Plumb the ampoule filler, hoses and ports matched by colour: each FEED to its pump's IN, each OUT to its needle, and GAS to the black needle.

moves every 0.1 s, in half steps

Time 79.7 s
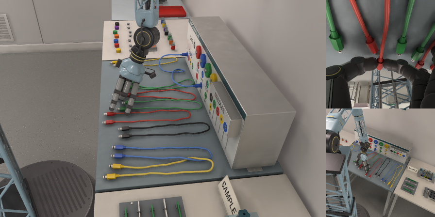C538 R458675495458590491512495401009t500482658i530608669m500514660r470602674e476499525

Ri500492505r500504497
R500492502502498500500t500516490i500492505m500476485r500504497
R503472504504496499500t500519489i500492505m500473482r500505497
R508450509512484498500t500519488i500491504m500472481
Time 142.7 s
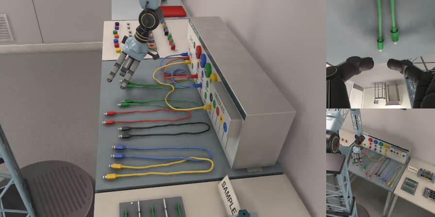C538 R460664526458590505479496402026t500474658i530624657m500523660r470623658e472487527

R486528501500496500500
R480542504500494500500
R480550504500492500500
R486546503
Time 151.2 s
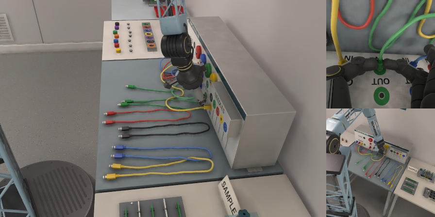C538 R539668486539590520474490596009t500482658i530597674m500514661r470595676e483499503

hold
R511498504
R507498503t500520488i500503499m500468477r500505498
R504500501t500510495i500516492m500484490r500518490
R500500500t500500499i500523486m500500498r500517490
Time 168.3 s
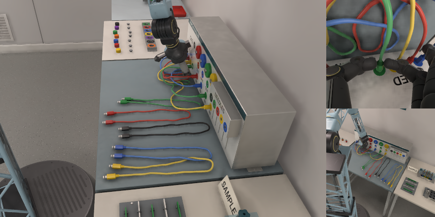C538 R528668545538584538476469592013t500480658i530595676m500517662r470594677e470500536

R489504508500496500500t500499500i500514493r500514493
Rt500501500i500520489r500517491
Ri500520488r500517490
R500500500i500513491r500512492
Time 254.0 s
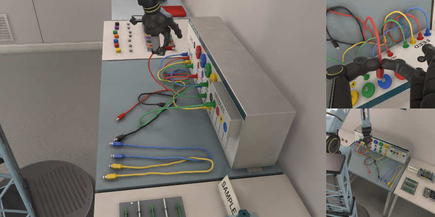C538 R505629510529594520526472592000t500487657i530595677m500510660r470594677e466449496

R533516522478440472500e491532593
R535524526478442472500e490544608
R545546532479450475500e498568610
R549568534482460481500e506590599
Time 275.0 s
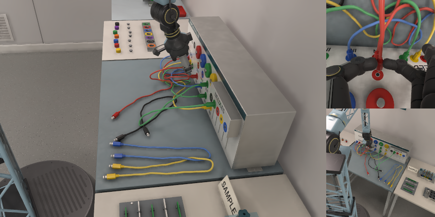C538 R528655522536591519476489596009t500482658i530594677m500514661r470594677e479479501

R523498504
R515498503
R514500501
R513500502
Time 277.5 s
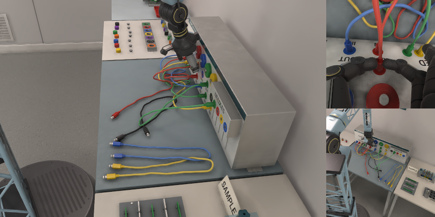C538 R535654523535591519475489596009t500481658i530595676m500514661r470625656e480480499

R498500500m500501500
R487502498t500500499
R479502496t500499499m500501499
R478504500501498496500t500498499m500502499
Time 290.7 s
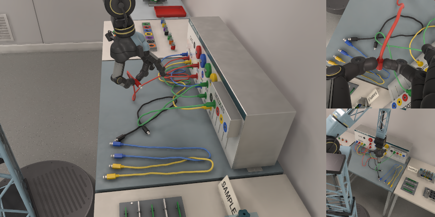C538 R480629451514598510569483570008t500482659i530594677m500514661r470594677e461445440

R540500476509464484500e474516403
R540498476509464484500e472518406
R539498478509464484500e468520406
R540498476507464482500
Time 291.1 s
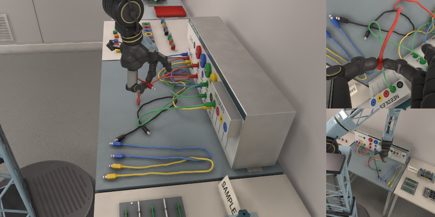C538 R488628446520596520548473583008t500482659i530594677m500514661r470594677e455448421

R542500474507466480500e468528416
R544498473506466478500e476524439
R543498478504466479500e492520467
R544500475504466479500e513514502
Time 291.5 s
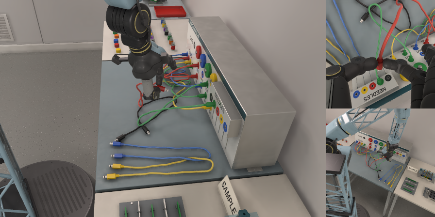C538 R499628441528591531516464592008t500482659i530594677m500514661r470594677e450453407

R566510463503458471500
R594524450503450463500
R597542443503462471500
R585556452501484486500
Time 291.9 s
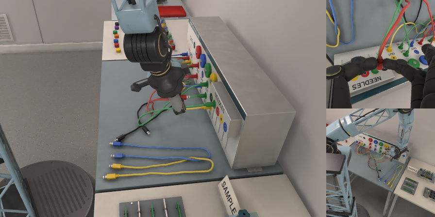C538 R517632431535583544478462590008t500482659i530594677m500514661r470594677e456465405

R564554472
R542542484498500498500
R520524488e509528494
R507508495t500525483m500463470e496510489
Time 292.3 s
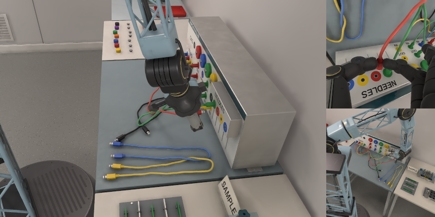C538 R527642426535583544476462589008t500482659i530594677m500514661r470594677e462477405

Rt500523485m500465474r500499500e494502491
Rt500519487i500496501m500470478r500496501
Rt500516490i500493502m500474483r500493503
Rt500513492i500496502m500479487r500496502
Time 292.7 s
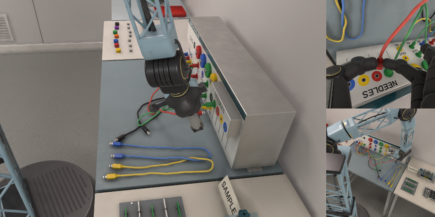C538 R527642426535583544476463590008t500482659i530590678m500514661r470591678e462477404

R506500501500500502500i500501500r500501500
R525498503500496508500
R540496507498494513500i500504498r500504498
R542498508t500515491m500476485r500504498
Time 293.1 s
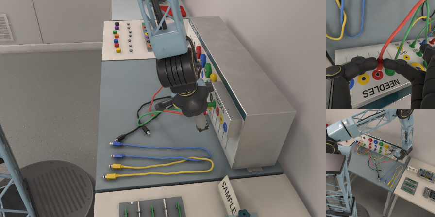C538 R532641427530584545476461589009t500482659i530591678m500514661r470591678e467477413

R532500506498500502500t500513492m500479487r500502499
R520498500
R516498501i500501500r500501500
R513500504
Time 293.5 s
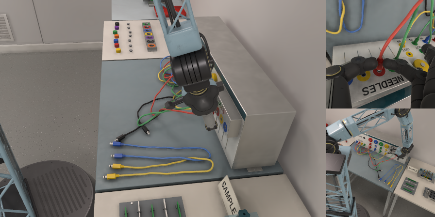C538 R537641427529585544476462589009t500482659i530594676m500514661r470594677e470479417

R511500504
R511498502
R515498505t500515491m500476485
R518498507t500518489m500472481
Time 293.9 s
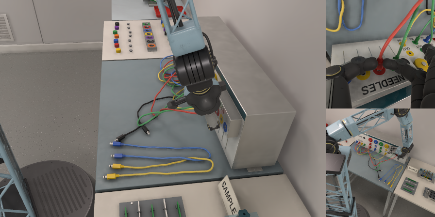C538 R539641428529585544476462589009t500482659i530594677m500514661r470595676e471480418

R518498507t500520487m500469478
R518498507t500522485m500466474
Rt500524483m500463471
Rt500525482m500462469
hold
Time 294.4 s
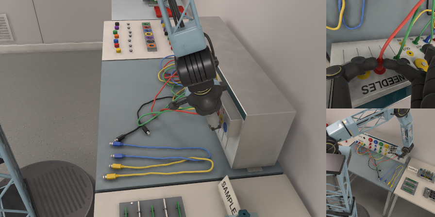C538 R539641428529585544474462589008t500482659i530594677m500514661r470595676e471480418

Rr500513493
Rr500522487
Rr500522486
Rr500521485
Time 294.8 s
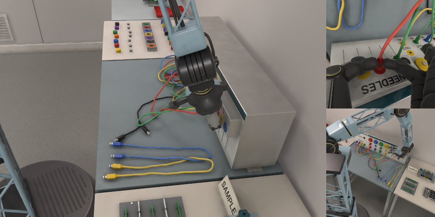C538 R539641428529585544476462589008t500482659i530594677m500514661r470615664e471480419

Rr500518484
Rr500509493
Rr500499500
Rr500498502
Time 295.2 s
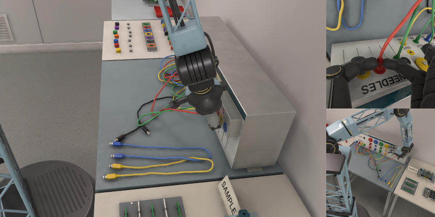C538 R539641428529585544477462589008t500482659i530594677m500514661r470625657e471480419

hold
hold
R509498506t500516490m500474483
R505500505t500503499m500495498
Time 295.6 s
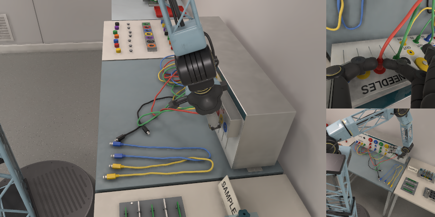C538 R539641428529585544477462589009t500482659i530594677m500514661r470624657e471480419

R503500504t500499500m500500501r500500499
R498500502m500501500
R490500500t500499500r500502498
R481502497t500499499m500501499r500503498
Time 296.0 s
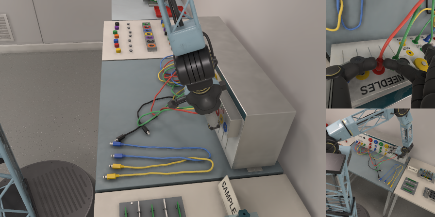C538 R538641428529585544476462589011t500480659i530594677m500515662r470621660e471479419

R480508502503500493500t500497499m500503499r500503497
R485512507503500485500i500502499r500503497
R493508505t500499500i500513494r500502498
R496502503501502496500t500501500i500517491r500501499e488502478
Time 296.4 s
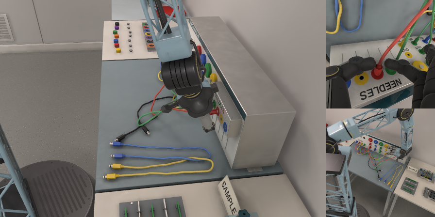C538 R536643429535582545474462589016t500478658i530601674m500518661r470625657e467480411

Rt500502500i500520487e493502487
R498500500500500500500i500517487
Ri500513490m500499499
Rt500502500i500510493m500497499
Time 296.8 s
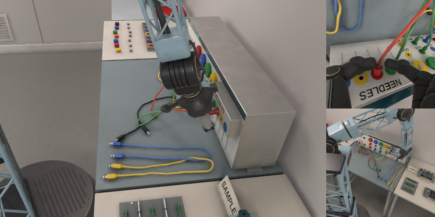C538 R536643429535582545474462589014t500480658i530621660m500518660r470625657e466480409

R502500500t500505500m500494500
R504500497m500495500
R504500499t500499500m500495500
Rt500498500m500494500
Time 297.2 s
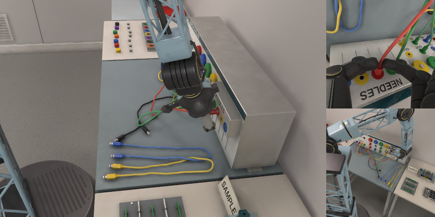C538 R536643429535582545474462589006t500483658i530624658m500512661r470625657e466481410

R502496502t500500499m500498499
R504494499t500504498i500498501m500496497r500496504
R506494501t500505498i500494505m500496497r500493506
R509496504t500505498i500492507m500495497r500493506
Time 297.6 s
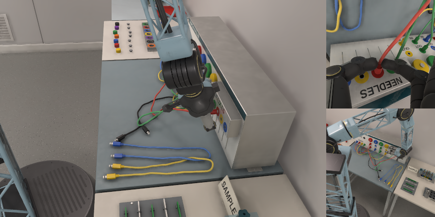C538 R536643429535582545475462589005t500482658i530617663m500511660r470620661e467480410

R514496510t500505498i500493505m500494497r500492506
R521494512t500506498i500494504r500492506
R527494515i500495503m500493496r500492506
R532494518i500492505r500492505
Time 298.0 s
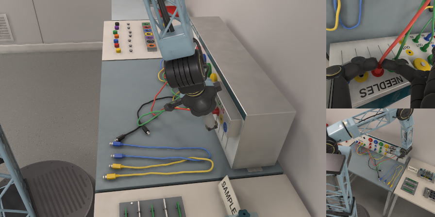C538 R538643429535582544475462589005t500483658i530610669m500511660r470611668e467480411

R530494519i500492505r500492505
Rt500506498i500492505r500492505
R518494509i500494503r500492505
R505496503
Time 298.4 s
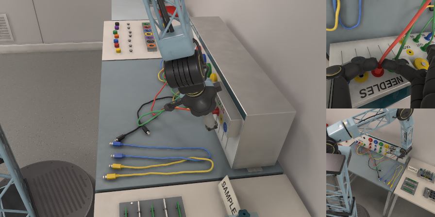C538 R538643429536582544476462589005t500483658i530601674m500511660r470602674e467481411

R498498500e497502493
R496500499i500497501
R496500499i500496502
hold
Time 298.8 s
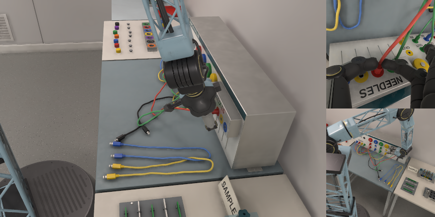C538 R538643429536582545475462589005t500483658i530597675m500511660r470600675e467480410

hold
R498498498t500504498i500501499m500494497r500502498
Rt500499499i500513493m500501499r500512493
R498498500t500493500i500521487m500509500r500520487
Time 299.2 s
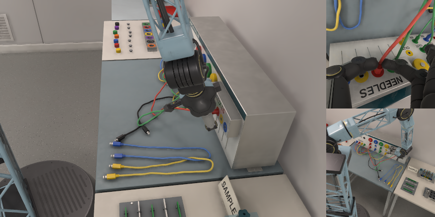C538 R537643429535582545474462589006t500482658i530603673m500512660r470606671e467480410

Rt500492500i500521486m500512500r500520486
Rt500492500i500516489r500514489
Rt500496500i500511491r500505495
Rr500505496
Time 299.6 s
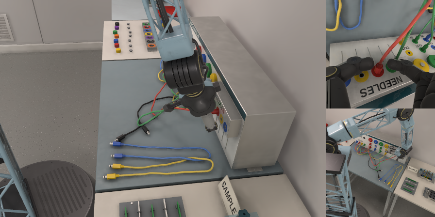C538 R537642429535582545474462589025t500475658i530623659m500523660r470621660e467480410

Rr500503497
hold
hold
R495492497
R490478490
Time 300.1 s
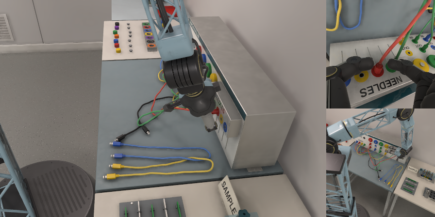C538 R537642428535582545474462589026t500475658i530625657m500524660r470624657e466480410

R473460485498504502500
R449442489497510505500
R435444502494520509500
R432460517491532516500e468424516
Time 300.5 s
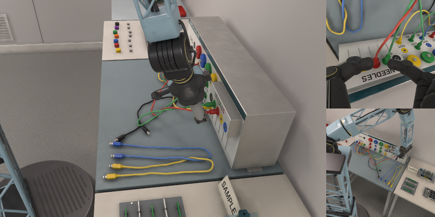C538 R527631426536584540483464592026t500475658i530625657m500524660r470625657e460466410

R435478524488542521500e470436514
R442486525487540519500e469452500
R457492518490528514500e485470507
R472498513494520509500
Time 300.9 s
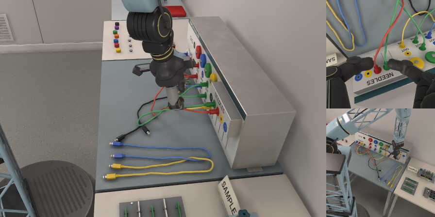C538 R516628430534591524511471595026t500475658i530625657m500524660r470625657e454455412

R480504514495516505500
R482504514494514503500e526486562
R483500509494514503500e521488557
R483500505495516505500e522488561
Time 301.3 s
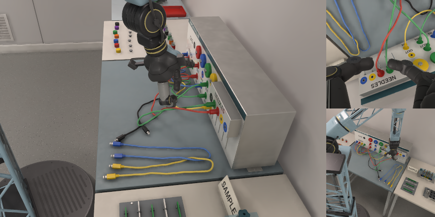C538 R511628433533593515525476594026t500475658i530625657m500524660r470625657e459452425

R483502509495516505500e522490563
R484502513494516503500e520492561
R483500509494516503500
R481500508493516505500
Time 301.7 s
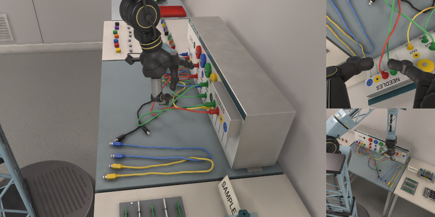C538 R507629434532594508538480590026t500475658i530625657m500524660r470625657e463450437

R480506512493518503500e522500575
R477514517490524502500e527508589
R472518515488528502500e529516600
R474518515488530502500e527518603
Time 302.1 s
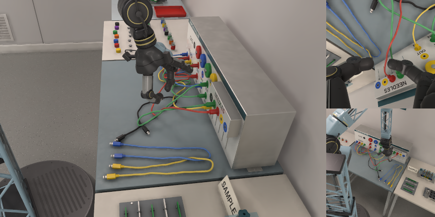C538 R502631437530595496553486583026t500475658i530625657m500524660r470625657e469451454

R473518517488530500500e525522599
R473522517488530500500e522528596
R474536515487532498500e528548605
R476552513485536497500e533572622
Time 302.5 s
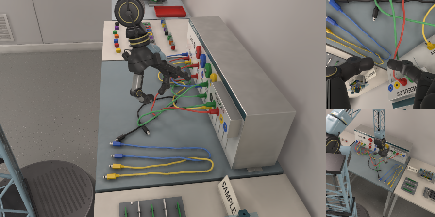C538 R496637439528594482572492569026t500475658i530625657m500524660r470625657e474458474

R478562514483538495500e529586635
R480568514485534495500e523596624
R482584512489522496500e526606585
R485592507493510497500e527608546
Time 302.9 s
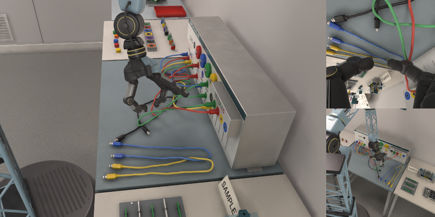C538 R492652442524591467586496551026t500475658i530625657m500524660r470625657e480478496

R489580504e521586525
R493552505
R495522505
hold
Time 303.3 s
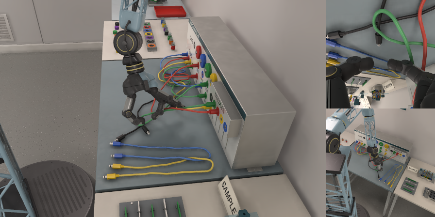C538 R490664443524590465587496550026t500475658i530625657m500524660r470625657e483491500

hold
R503516493502498502500
R506532487
R507546482502496502500
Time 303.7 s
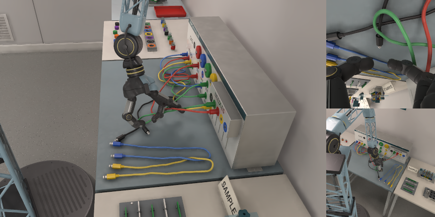C538 R490667441524591466586496550026t500475658i530625657m500524660r470625657e484494497

R507552484504494501500
R502546491504494501500
R498536500502496502500
R492522514
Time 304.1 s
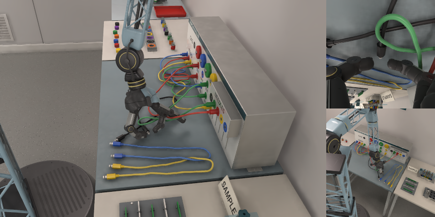C538 R491677439524592469584496553026t500475658i530625657m500524660r470625657e487503491

R486512521
R483504528i500499501
R479502530i500498502
R483502528
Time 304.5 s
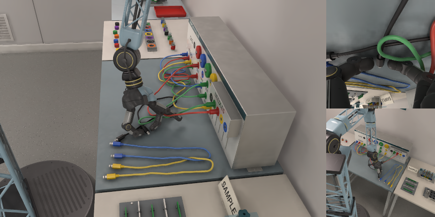C538 R488679444524592469584496553025t500475657i530625656m500524660r470625657e486504496

R488502521t500499501
R492502512500498500500i500499501
hold
Rt500498501i500499501m500499500
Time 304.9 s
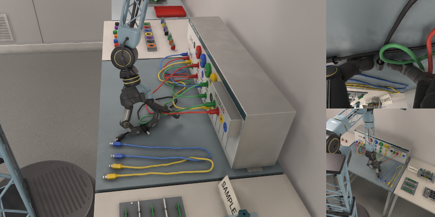C538 R486679447525592470584495554025t500475657i530625657m500524660r470625657e486504498

hold
hold
hold
R498504500500504502500t500499501m500499500
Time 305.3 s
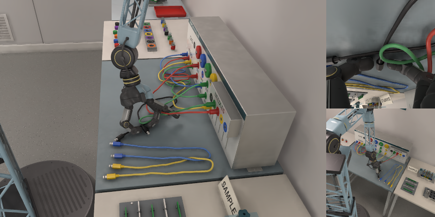C538 R486679447525592470584495554025t500475657i530625657m500523660r470625657e486504498

R498504502502508502500t500504501i500500501m500496500
R498504502m500495500
R498504500500502500500t500504501m500495500
R500504502t500503501i500499501m500495500
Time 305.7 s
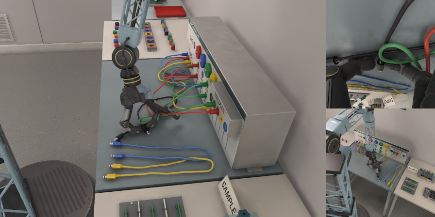C538 R486679447523593470586496551017t500478657i530625657m500519660r470625657e486504497

Rt500503501m500495500
Rm500495500
Rt500502499i500499501m500493497r500499501
R502500500t500512494i500496503m500479487r500494505
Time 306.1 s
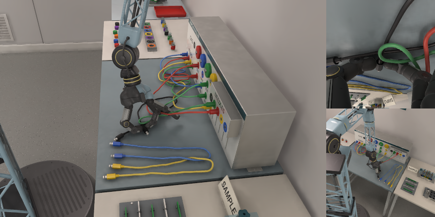C538 R486679447523593470586496550012t500480658i530625657m500515661r470625657e486504497

R502494500t500521487i500492506m500467475r500493506
R500482500t500523485i500492507m500465472r500492506
R498474498t500523485i500492506r500492506
R500482500t500522486i500492506m500466475r500492506
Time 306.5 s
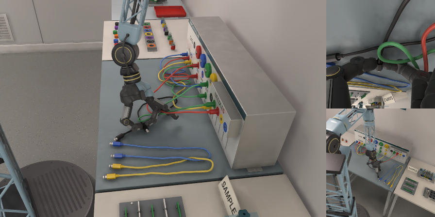C538 R486675447523593470586495551009t500481657i530618663m500513659r470616664e485500497

Rt500519488i500492506m500470479r500492505
Rt500516491i500492505m500474484r500492505
Rt500514493i500492505m500478487r500492505
Rt500512494i500492505m500481489r500492505
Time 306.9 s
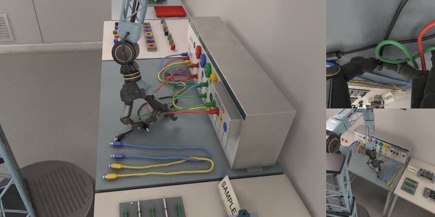C538 R486675447523592470586495551009t500481657i530607670m500513660r470607670e485500498

Ri500492505r500492505
R488490500i500492505r500491504
R472480501
R446470506t500514493i500498501m500478487r500494503
